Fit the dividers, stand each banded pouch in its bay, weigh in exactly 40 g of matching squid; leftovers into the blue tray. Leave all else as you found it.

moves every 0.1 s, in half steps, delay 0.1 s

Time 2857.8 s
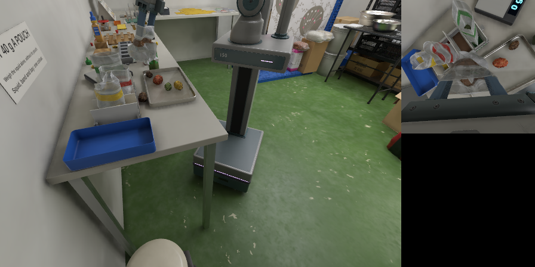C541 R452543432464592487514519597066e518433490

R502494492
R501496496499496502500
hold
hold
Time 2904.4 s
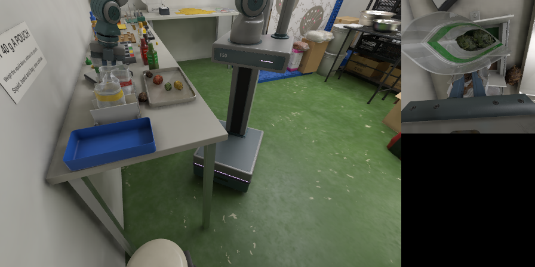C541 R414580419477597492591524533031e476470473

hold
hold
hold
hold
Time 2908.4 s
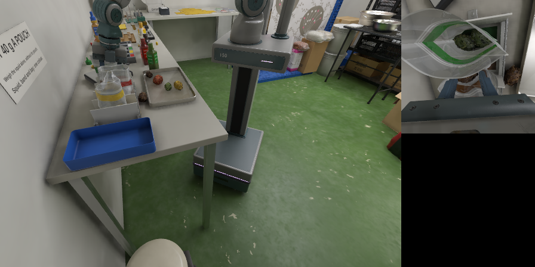C541 R415582419477597492591524533044e476470473

hold
hold
hold
hold
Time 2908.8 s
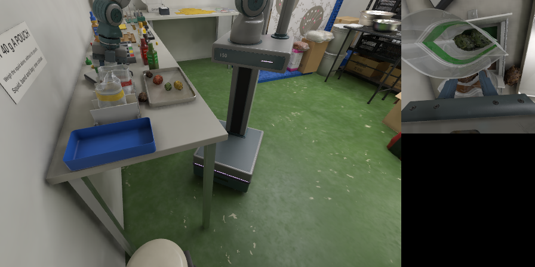C541 R415582419477597492591524533044e476470473

hold
hold
hold
hold
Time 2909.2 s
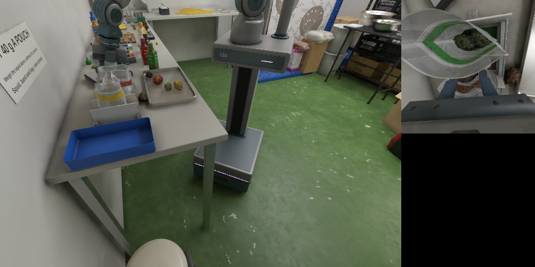C541 R415582419477597492591524533044e476470473

hold
hold
hold
R498502499500500500511
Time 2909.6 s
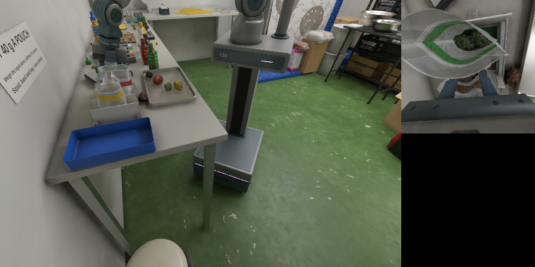C541 R415582419477597492591524533044e476470473

R496504499
R494512498
R494522498
R494528498
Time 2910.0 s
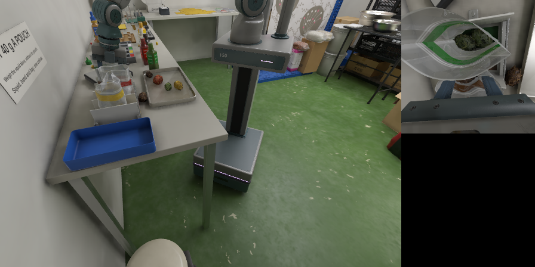C541 R414582419477597492591524533055e476471472

R494526498
R497516497
hold
hold
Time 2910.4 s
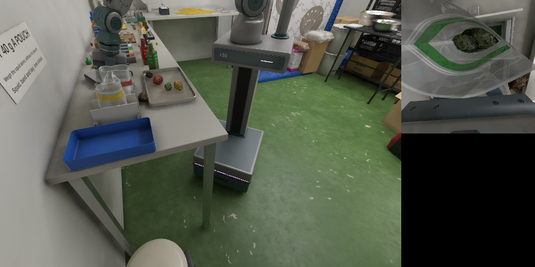C541 R413587418477597492591524533055e474474471

hold
hold
hold
hold
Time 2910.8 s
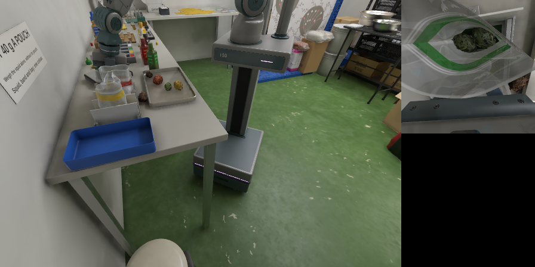C541 R413587418477597492591524533055e474474471

hold
hold
hold
hold
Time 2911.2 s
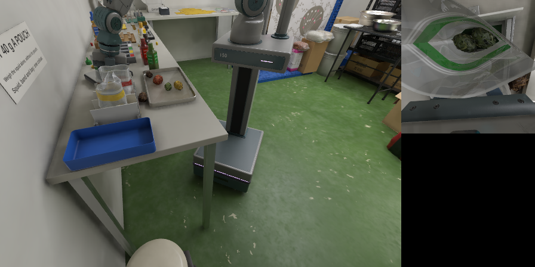C541 R413587418477597492591524533055e474474471

hold
hold
hold
hold
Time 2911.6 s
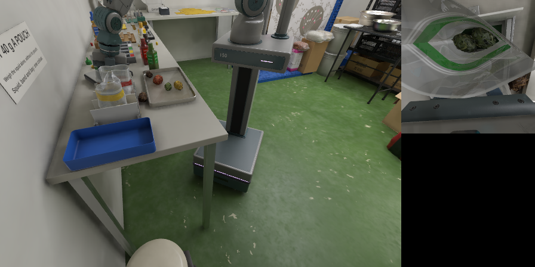C541 R413587418477597492591524533055e474474471

hold
hold
hold
hold
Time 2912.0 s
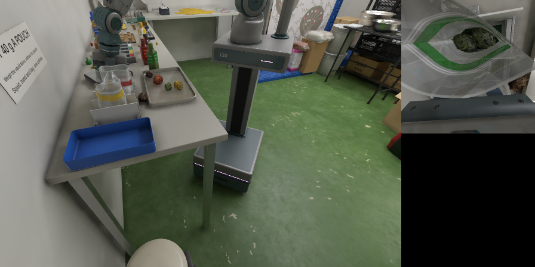C541 R413587418477597492591524533055e474474471

hold
hold
hold
hold
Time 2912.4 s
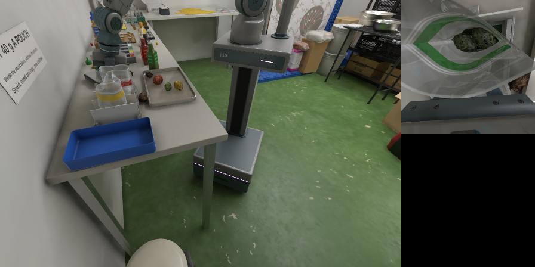C541 R413587418477597492591524533055e474474471

hold
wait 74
R499502502501500498500
R499508504503500488500
R500516506509500478500
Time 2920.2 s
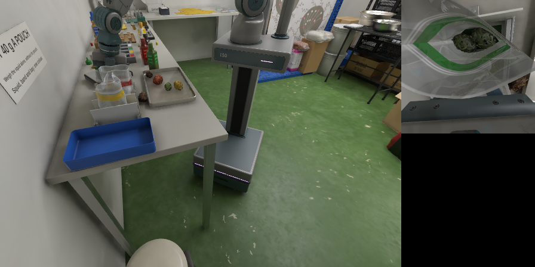C541 R413587418477597492591524533055e474474471

R498524506509500476500
R498528506508500479500
hold
R503520503502500494500
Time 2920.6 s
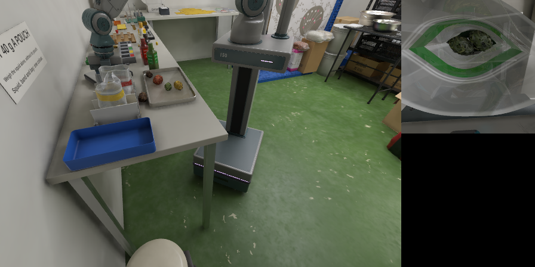C541 R412590419492600497594509534055e470482472

R503518503
hold
hold
hold
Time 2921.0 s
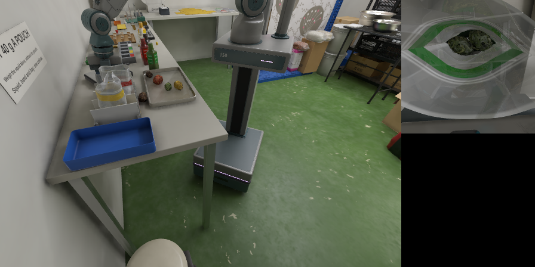C541 R412590419492600497594509534055e469483472

hold
hold
hold
hold
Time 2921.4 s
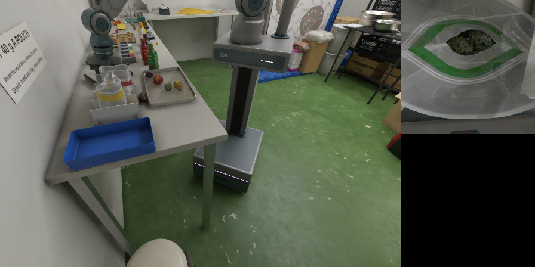C541 R412590419492600497594509534055e469483472

hold
hold
hold
hold
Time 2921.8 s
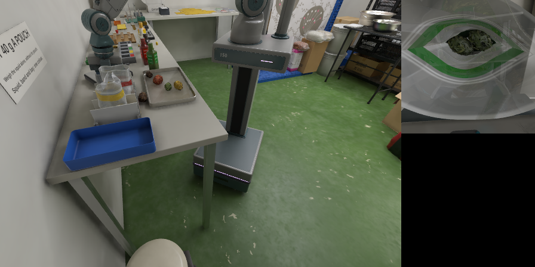C541 R412590419492600497594508534055e469483472

hold
hold
hold
hold
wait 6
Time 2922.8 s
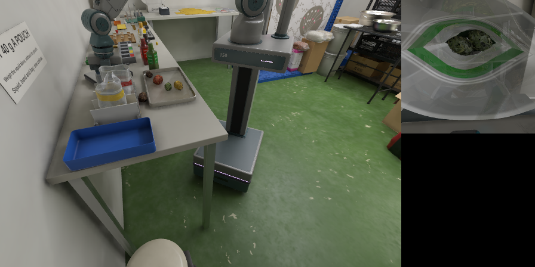C541 R413590419492600497594508534055e469483472

hold
hold
hold
hold
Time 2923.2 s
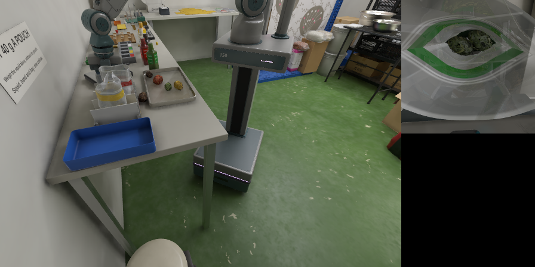C541 R413590419492600497594508534054e469483472

hold
hold
hold
hold
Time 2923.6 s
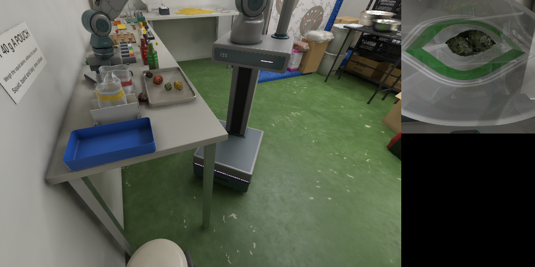C541 R413591419493600497594508534054e469484472

hold
hold
hold
hold
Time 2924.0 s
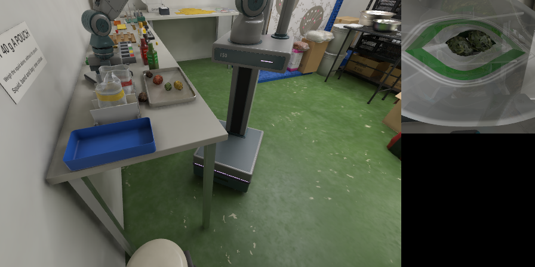C541 R412591419493600497594508534054e469484472

hold
hold
hold
hold
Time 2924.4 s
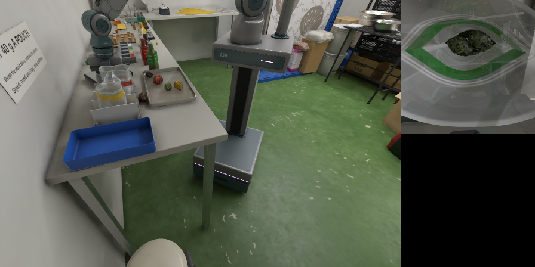C541 R413591419493600497594508534054e469484472

hold
hold
hold
hold
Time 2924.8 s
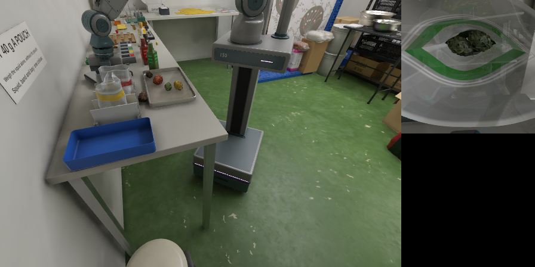C541 R413591419493600497594508534054e469484472

hold
hold
hold
hold
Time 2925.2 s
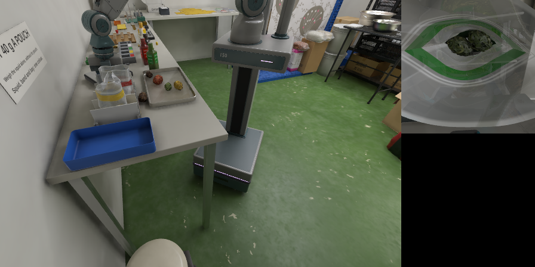C541 R413591419493600497594508534054e469484472

hold
hold
hold
hold
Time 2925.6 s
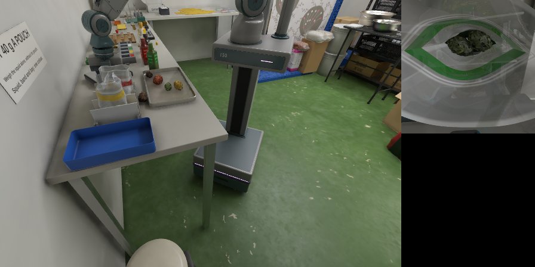C541 R413591419493600497594508534054e469484472

hold
R499508502
R500500500
R500494500502500499505
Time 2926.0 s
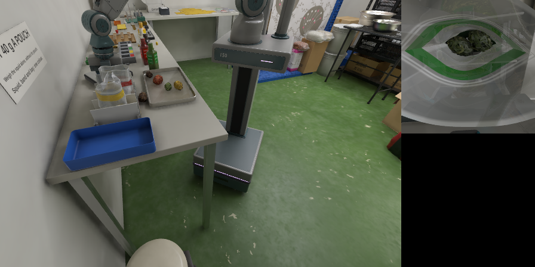C541 R412591419493600497594508534054e469484472

R500496500
R500500500
hold
R499504502500500500507
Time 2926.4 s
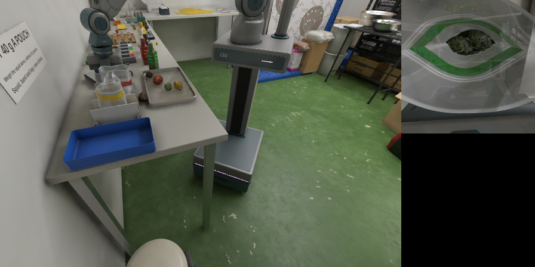C541 R413589419493600498594507535056e469483472

R499504502
hold
hold
hold
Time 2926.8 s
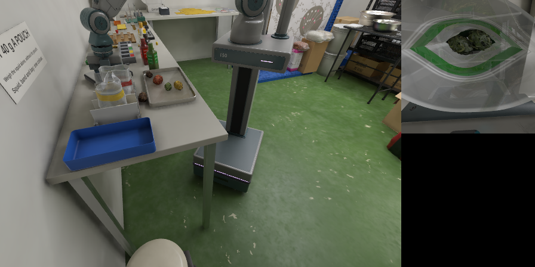C541 R413589419493600497594507535058e469483472

hold
hold
hold
hold
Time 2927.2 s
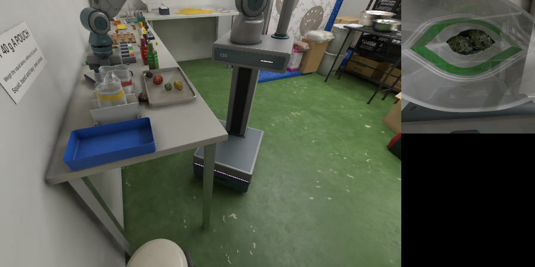C541 R413589419493600497594507535058e469483472

hold
hold
hold
hold
hold
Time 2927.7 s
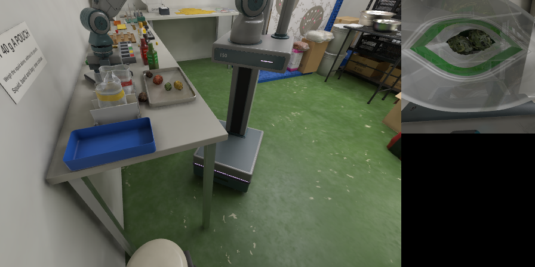C541 R413589419493600497594507535059e469483472

hold
hold
hold
hold
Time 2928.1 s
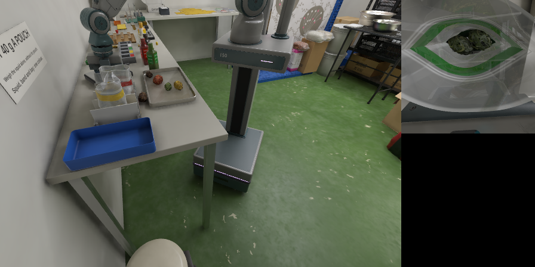C541 R413589419493600497594507535059e469483472

hold
hold
hold
hold
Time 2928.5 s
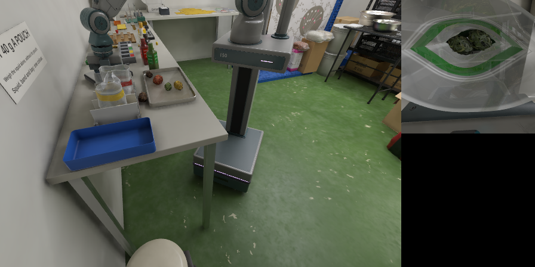C541 R413589419493600497594507535059e469483472

hold
hold
hold
hold
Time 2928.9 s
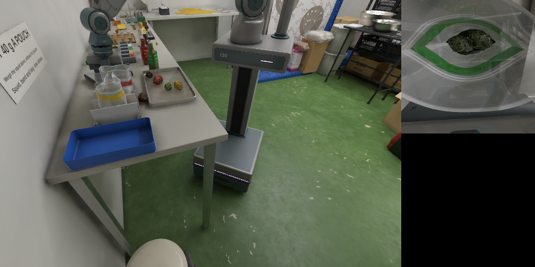C541 R413589419493600497594507535059e469483472

hold
hold
hold
hold
hold
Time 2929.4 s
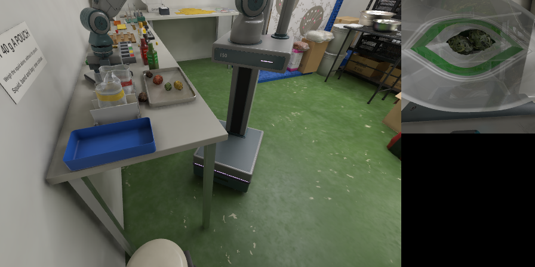C541 R413589419493600497594507535059e469483472

hold
hold
hold
hold
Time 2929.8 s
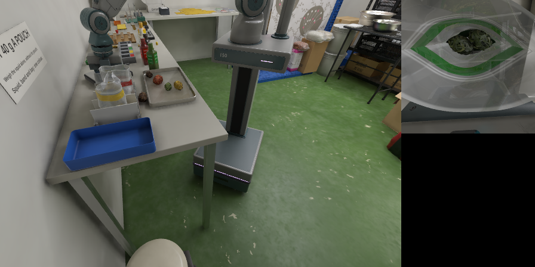C541 R413589419493600497594507535059e469483472

hold
hold
hold
hold
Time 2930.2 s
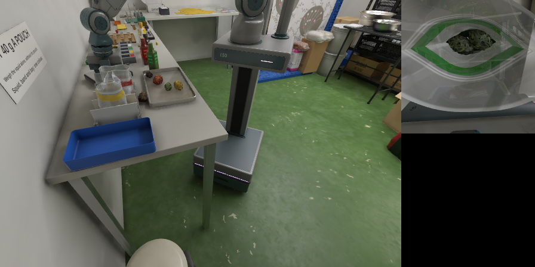C541 R413589419493600497594507535059e469483472

hold
hold
hold
hold
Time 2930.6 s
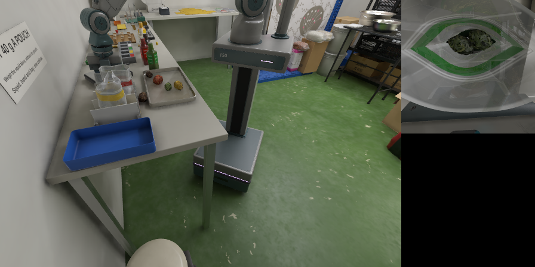C541 R413589419493600497594507535059e469483472

hold
hold
hold
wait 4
R499504504502500501507
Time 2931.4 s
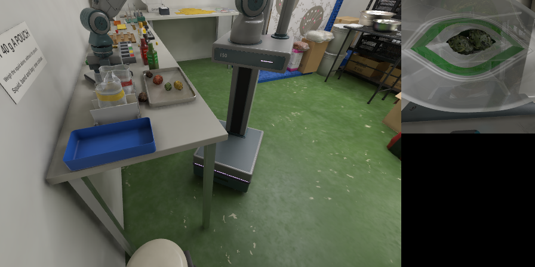C541 R413589419493600497594507535059e469483472

hold
hold
R499504502
hold
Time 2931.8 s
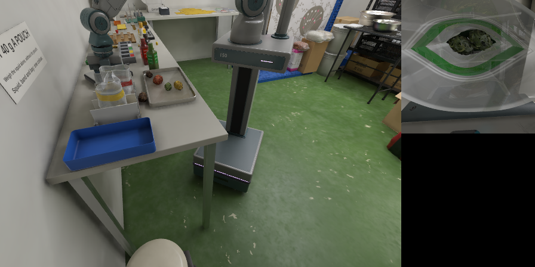C541 R413589419493600498594507535060e470483472

hold
hold
hold
hold
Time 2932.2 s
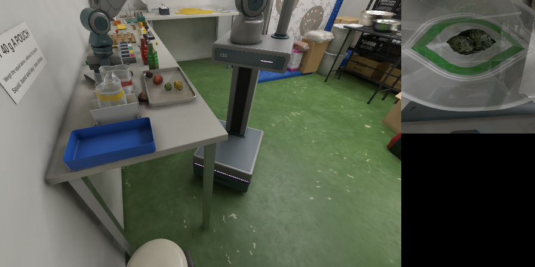C541 R413589419493600498594507535060e470483472

hold
hold
hold
hold
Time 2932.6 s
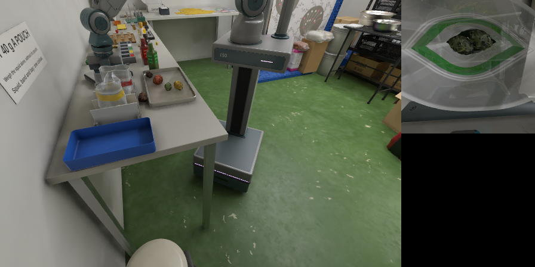C541 R413589419493600498594507535061e470483472

hold
hold
hold
hold
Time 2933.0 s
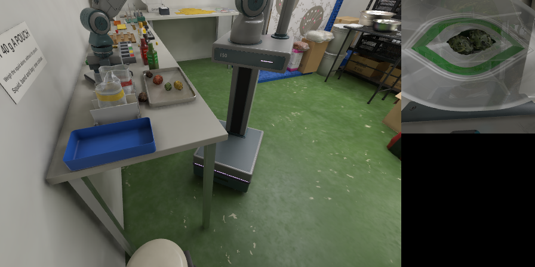C541 R413589419493600498594507535061e470483472

hold
hold
hold
hold
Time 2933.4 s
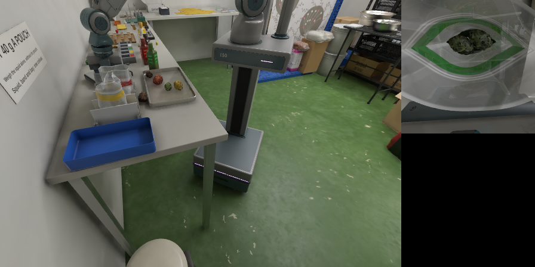C541 R413589419493600498594507535061e470483472

hold
hold
hold
hold
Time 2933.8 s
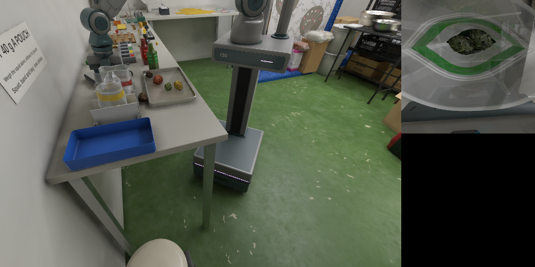C541 R413589419493600498593507535061e470483472

hold
hold
hold
hold
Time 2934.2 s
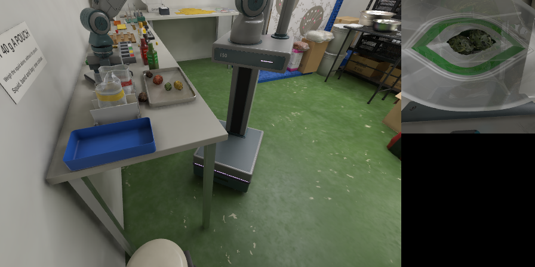C541 R413589419493600498594507535061e470483472

hold
hold
hold
hold
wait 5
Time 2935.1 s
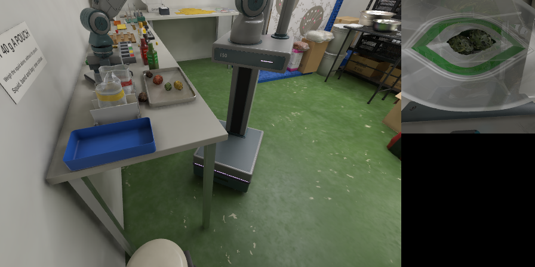C541 R413589419493600498594507535061e470483472

hold
hold
hold
hold
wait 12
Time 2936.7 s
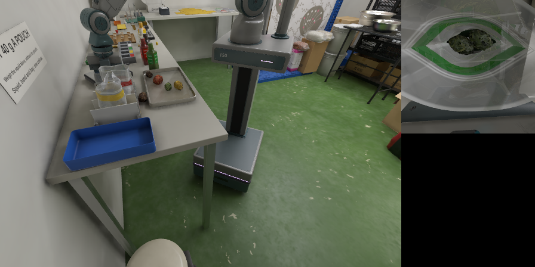C541 R413589419493600498593507535061e470483472

hold
hold
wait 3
R499484504
R499466502
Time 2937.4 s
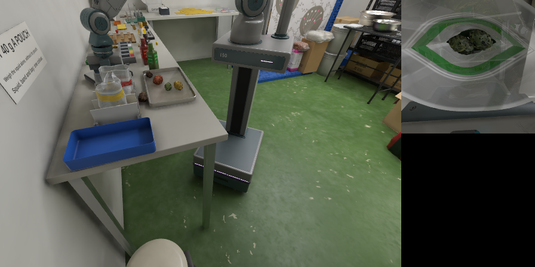C541 R413589419493600498593507535062e470483472

R499452502500502500500
R500456500e507480512
R500470500
hold
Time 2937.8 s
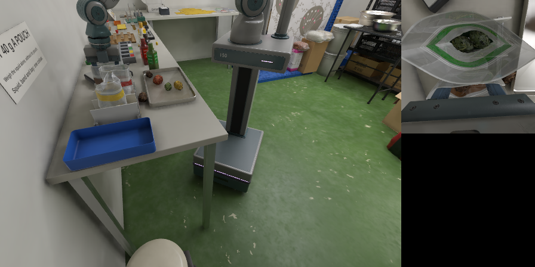C541 R413582419493600498594507534062e471479473

hold
hold
hold
hold
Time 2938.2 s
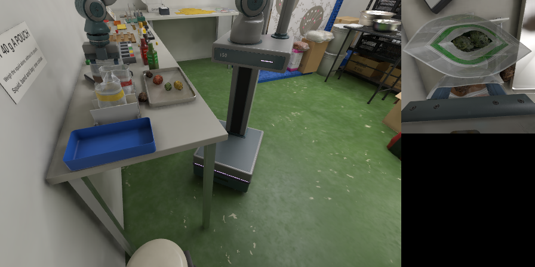C541 R413580419493600498594507534062e471478474

hold
hold
hold
hold
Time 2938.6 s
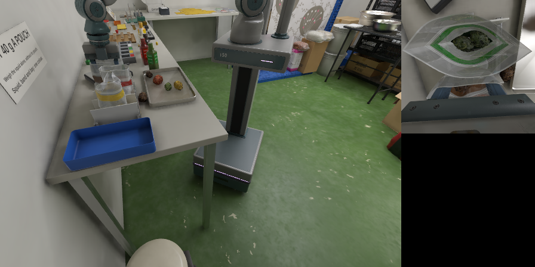C541 R413580419493600498594507534062e471478474

hold
hold
hold
hold
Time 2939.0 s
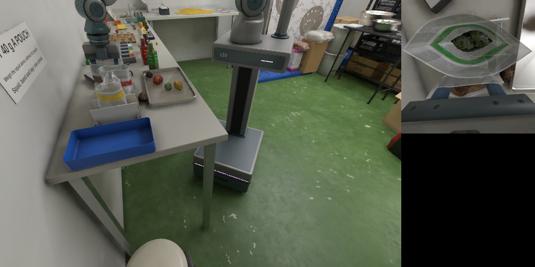C541 R413580419493600498594507534062e471478474

hold
hold
hold
hold
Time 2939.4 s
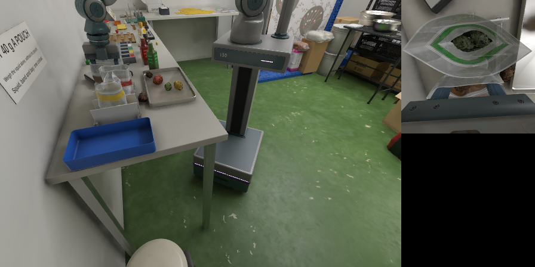C541 R413580419493600498594507534062e471478474

hold
hold
hold
hold
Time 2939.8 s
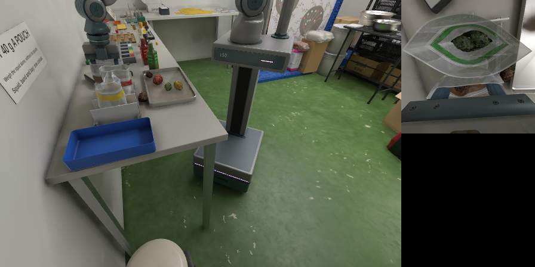C541 R413580419493600498594507534062e471478474

hold
hold
hold
hold
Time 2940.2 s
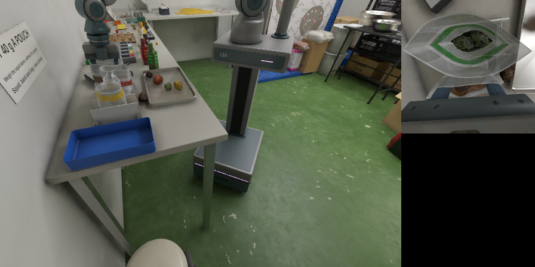C541 R413580419493600498594507534062e471478474

hold
hold
hold
hold
